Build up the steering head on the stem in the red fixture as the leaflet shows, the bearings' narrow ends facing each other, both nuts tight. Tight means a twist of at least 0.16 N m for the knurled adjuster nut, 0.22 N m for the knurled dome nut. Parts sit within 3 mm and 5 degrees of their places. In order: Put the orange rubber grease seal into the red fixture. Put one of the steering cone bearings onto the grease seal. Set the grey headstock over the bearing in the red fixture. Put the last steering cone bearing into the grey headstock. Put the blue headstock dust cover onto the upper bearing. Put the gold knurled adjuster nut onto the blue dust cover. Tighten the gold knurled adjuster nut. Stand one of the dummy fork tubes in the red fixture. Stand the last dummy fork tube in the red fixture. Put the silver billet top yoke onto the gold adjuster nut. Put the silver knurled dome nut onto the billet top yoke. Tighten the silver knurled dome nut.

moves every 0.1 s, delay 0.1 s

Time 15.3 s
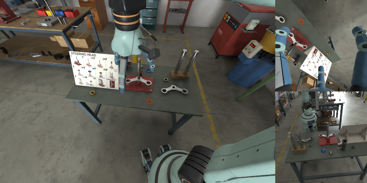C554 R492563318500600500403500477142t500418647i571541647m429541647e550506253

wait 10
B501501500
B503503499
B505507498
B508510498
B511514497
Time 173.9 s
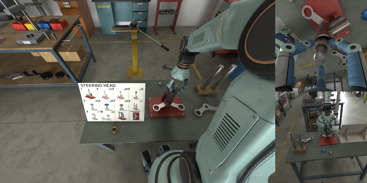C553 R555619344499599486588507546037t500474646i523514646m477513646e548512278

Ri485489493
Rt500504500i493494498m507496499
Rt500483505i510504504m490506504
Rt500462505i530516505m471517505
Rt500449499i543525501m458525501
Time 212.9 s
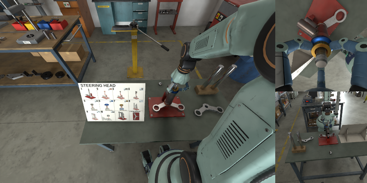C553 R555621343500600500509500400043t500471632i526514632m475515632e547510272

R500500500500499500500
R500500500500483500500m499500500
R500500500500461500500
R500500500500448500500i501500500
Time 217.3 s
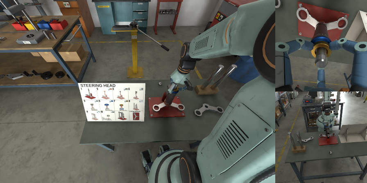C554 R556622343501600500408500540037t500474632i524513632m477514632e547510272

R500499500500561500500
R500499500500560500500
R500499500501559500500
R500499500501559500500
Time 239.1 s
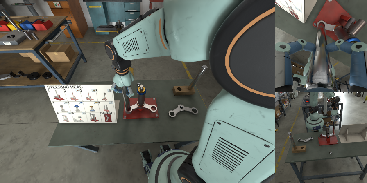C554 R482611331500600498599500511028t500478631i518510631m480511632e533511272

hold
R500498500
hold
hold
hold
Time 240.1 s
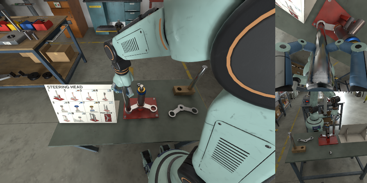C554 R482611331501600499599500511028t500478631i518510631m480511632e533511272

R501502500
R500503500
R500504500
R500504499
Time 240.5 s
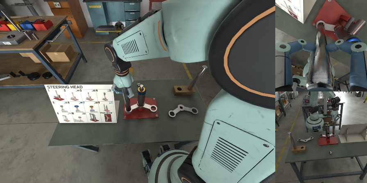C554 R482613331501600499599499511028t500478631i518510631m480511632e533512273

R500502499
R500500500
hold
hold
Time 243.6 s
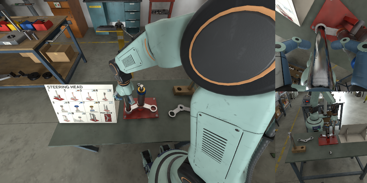C554 R482629331501600499599499511049t500467633i528516632m471517633e528515279

hold
hold
R500499500
R500491500
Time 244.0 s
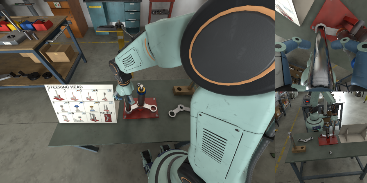C554 R482629331501600499599499511048t500468633i527516633m472516633e528515279

R500480499
R500473499
R500469500
R500467501
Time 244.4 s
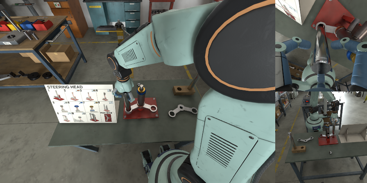C553 R482618331500600499599500511048t500468633i527516633m472516633e531512274

R500466501
R505468503
R513469505
R528471511
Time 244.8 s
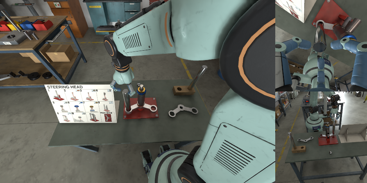C554 R485604332500600499599500511048t500468633i527516633m472516633e536510269

R542474517
R552479521500501500500
R556484522
R555488523500501499500
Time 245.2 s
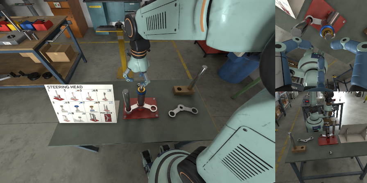C554 R506594340499600499599501511048t500468633i527516633m472516633e542508265

R556489524
R557492524500501499500
R558494523500502499500
R557495523
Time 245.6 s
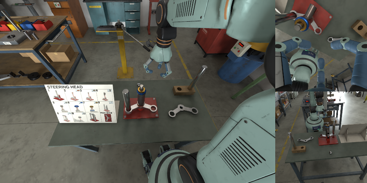C554 R531590350499600499600501509048t500468633i527516633m472516633e544509267

R558496524501501499500
R558498524501501499500
R559499524
R559500524500502499500
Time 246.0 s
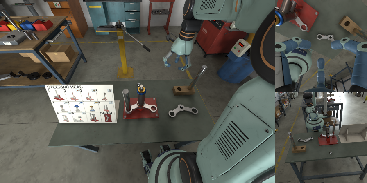C553 R553589358499600499600501507048t500468633i527516633m472516633e546510272

R558501524
R559503524
R559505525501501499500
R559508525
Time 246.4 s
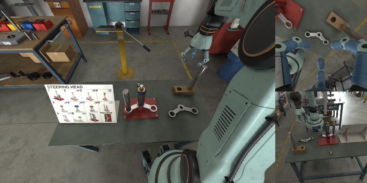C554 R581589370499600499600501505048t500468633i527516633m472516633e556517288

R557510524501501499500
R556515523
R552520521500501499500
R541524517
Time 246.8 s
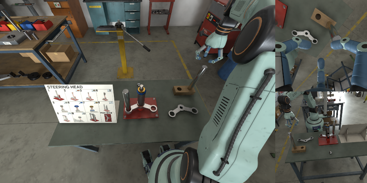C554 R605595379499600499600501504048t500468633i527516633m472516633e568528301

R528527512
R515523507501500499500
R506515503
R501508501
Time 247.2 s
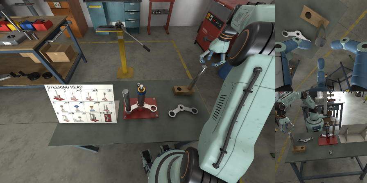C554 R613603382500600499600500504048t500468633i527516633m472516633e573533306

R500503500
hold
hold
R500506499
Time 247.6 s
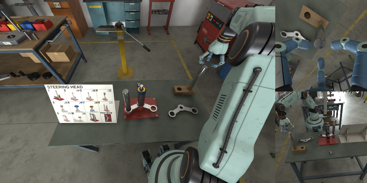C554 R613605382500600500600500504048t500468633i527516633m472516633e573533306

R499513497
R499516498
R500516500
R500517500
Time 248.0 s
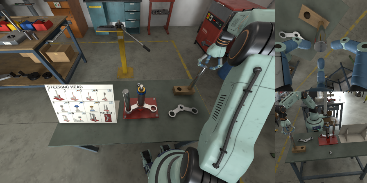C553 R613611382500600500600500504048t500468633i527516633m472516633e573534306

R500516500t500505500i496497500m505497500
R500514500
R500512500i495498500
Rt500506500i495498500m504498500
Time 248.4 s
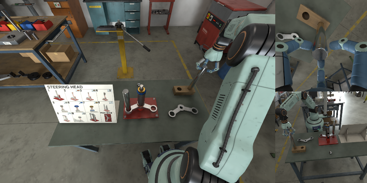C554 R613617382500600500600500504039t500472633i524513633m476514633e573535307

R500502500t500506500i495498500m504498500
Rt500502500i496497500m504498500
Rt500498500i498499500m504498500
Rt500502498i495497497m505497497
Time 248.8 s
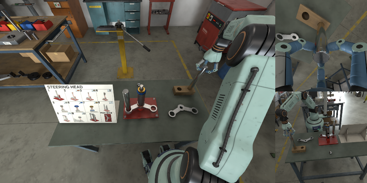C554 R613618382500600500600500504032t500475633i520511633m480512633e573535307

Rt500512493i485492489m514492490
Rt500519488i477487481m521488482
Rt500514492i482489487m517490488
Rm517490488
hold
R500498500
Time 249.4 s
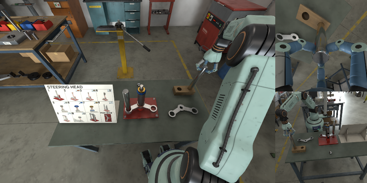C554 R613618382500600500600500504028t500477632i518511632m481511632e573535307

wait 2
R500488500t500514491i482489486m517489487
R500478500t500516490i480487484m519488485
R500472499t500518489i478486482m521487483
R499470499t500519487i476485479m523486480
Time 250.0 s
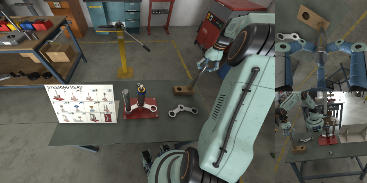C554 R613614382500600500600500504028t500477632i518511632m481511632e573534306

R497472497
R492476494
R482478488
R472476483500499500500
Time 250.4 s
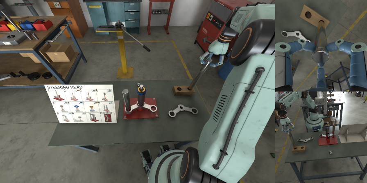C554 R611602380500600500600500504028t500477632i519511632m481511632e570529302

R465477479500498500500
R461478477
R460481477500498501500
R460483477
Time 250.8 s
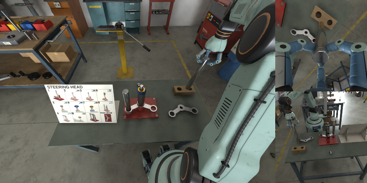C554 R595593371501600501600499506028t500477632i518511632m481511632e560518290

R459484475499498501500
R459485475499498500500
R458488475500498500500
R458490475500498501500
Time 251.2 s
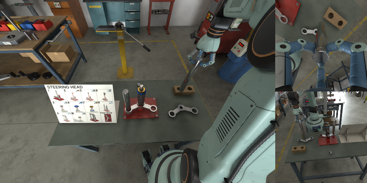C554 R580588362500600500600499508028t500477632i518511632m481511632e553513280

R458491475499498501500m522485480
R459493475499498500500
R457495474500498500500
R458497475500498501500
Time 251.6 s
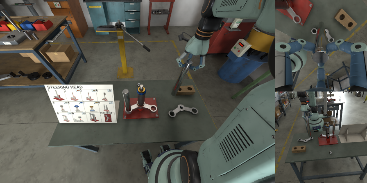C554 R559585350501600501599499512028t500477632i518511632m481511632e546507263

R458500475499498501500
R458503475499498501500
R460506476
R462509478500499501500
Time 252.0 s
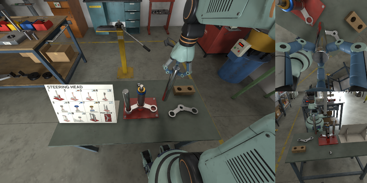C554 R543586340501600500599499515028t500477632i518511632m481511632e546506255

R470511483
R478512488
R487511492
R494508496i477484478m522484480
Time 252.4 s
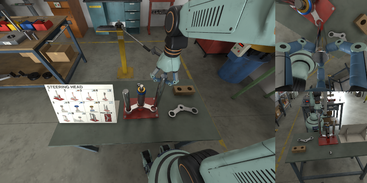C554 R529593332500600501599500515028t500477632i518511632m481511632e547506251

R498504499
hold
hold
hold
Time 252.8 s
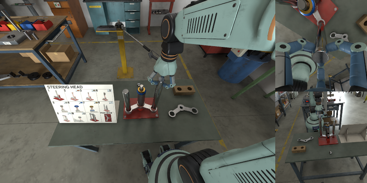C554 R528595332500600500599500515028t500477632i518510632m481510632e547506251

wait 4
R499500500
R498502500
R498503500
R499503499t500520486
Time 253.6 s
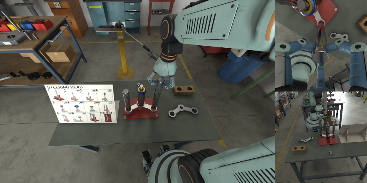C554 R527596332500600500599500515028t500477632i518510632m481510632e547506251

R500503499
R501503499
R501504500
R500504500
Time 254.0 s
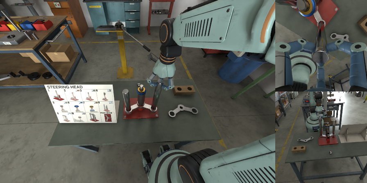C554 R527598332500600500599500515028t500477632i518510632m481510632e547506252

R500503500
R500503500
R500503500
R500504500
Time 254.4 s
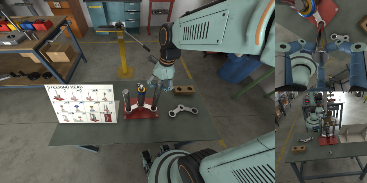C554 R527600332500600500599500515028t500477632i518510632m481510632e547506253

R500503499
Rt500520485i477484479m521484481
hold
hold
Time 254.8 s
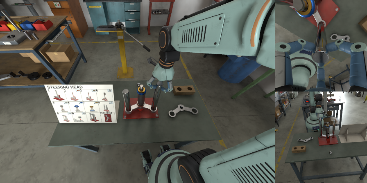C554 R527602332500600500599500515028t500477632i518510632m481510632e547506254

R500506500
R500514500
R500518500
R500517500
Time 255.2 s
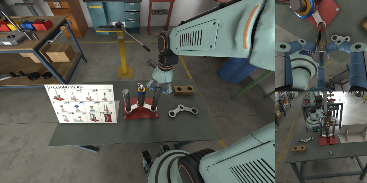C554 R527607332500600500599500515028t500477632i518510632m481510632e546506255

R501517500
R501516500
R500512500
R500508500
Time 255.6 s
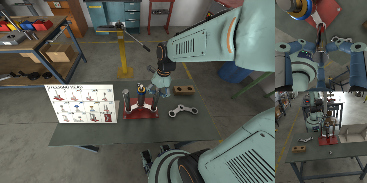C554 R527615332500600500599500515028t500477632i518510632m481510632e545507259

hold
R500500499
hold
hold
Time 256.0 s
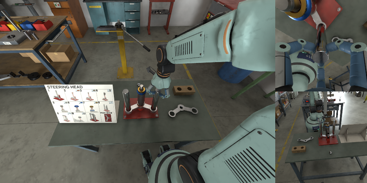C554 R527616332500600500599500515028t500477632i518510632m481510632e545507260

R500498500
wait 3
R500500500t500518488i480486483m519487485
R500501500t500508495i491493494m508493495
R500502500t500499500i500500501m500500501
Rt500497500i502501500m498501500
Rt500495500i504502500m496502500
Rt500491501i509505500m491505500
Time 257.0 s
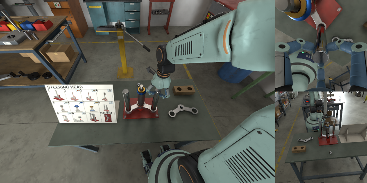C553 R527617332500600500599500515032t500474632i520511633m480511632e545507261

Rt500493500i509506500m491506500
Rt500496500i506504500m495504500
Rt500500499i502501500m499501500
Rt500501500
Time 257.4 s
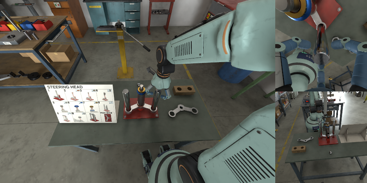C554 R527617332500600500599500515050t500467632i528516633m472516632e545507261

hold
Ri499500500
R500499500
R500491500
R500481500
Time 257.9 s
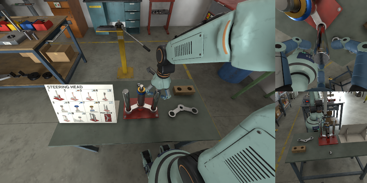C554 R527617332500600500599500515048t500468632i528516633m472516632e545507261

R503475500
R508475501500501500500
R520477504500503500500
R533483505499504500500t500499502i504502505m496502505
